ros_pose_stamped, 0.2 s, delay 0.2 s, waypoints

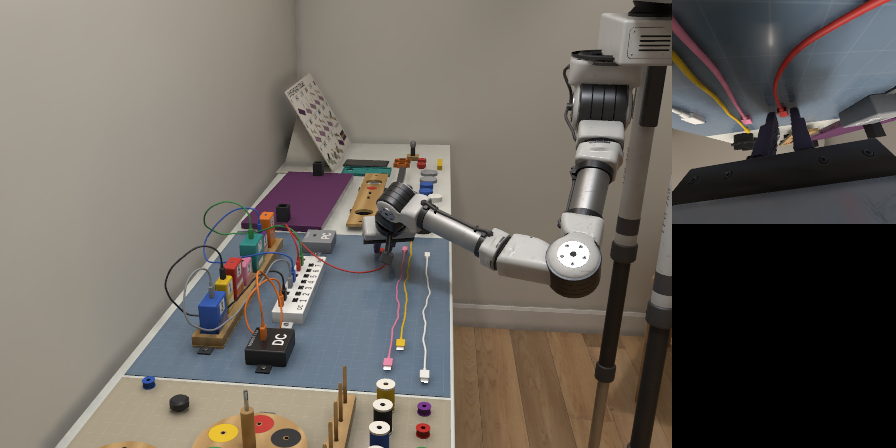R 675 -40 780, 18 -68 -71, 97 26 0, 18. Base. Camera 552 1435 1381, 15 -93 -34, -99 -15 -2
pose: {position: {x: 0.6755, y: -0.0398, z: 0.7805}, orientation: {x: 0.563, y: 0.735, z: -0.231, w: 0.300}}
gripper: {position: 0.0184}
base: {forward: 0.0000, left: 0.0000, turn_left: 0.000}

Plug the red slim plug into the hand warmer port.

pose: {position: {x: 0.6755, y: -0.0399, z: 0.7755}, orientation: {x: 0.568, y: 0.730, z: -0.230, w: 0.301}}
gripper: {position: 0.0003}
base: {forward: 0.0003, left: 0.0006, turn_left: 0.000}
